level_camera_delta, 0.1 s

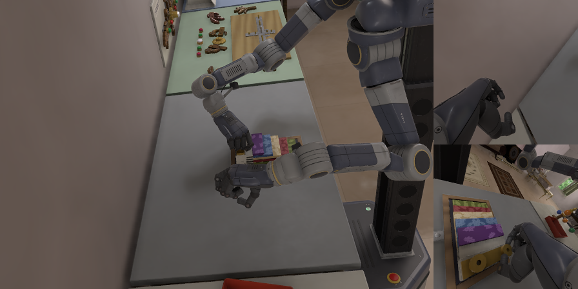R -45 885 1141, 0 100 0, 68 0 -73, 10, tips 17 29 106, 19 66 108, 6 43 71, -9 40 63, -21 39 57. L -73 753 774, -54 84 -9, 82 49 -29, 18, tips 17 -24 107, 17 -70 108, 6 -44 74, -10 -40 66, -21 -39 60. Base. Camera 944, -8 60 80, 99 14 0

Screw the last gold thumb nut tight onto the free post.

R500501501500541500490t503520490i503479488m500500497r500500498l501501497 L500500501500500500501t500500500i500500499m500500499r500500500l500500500 B500500500
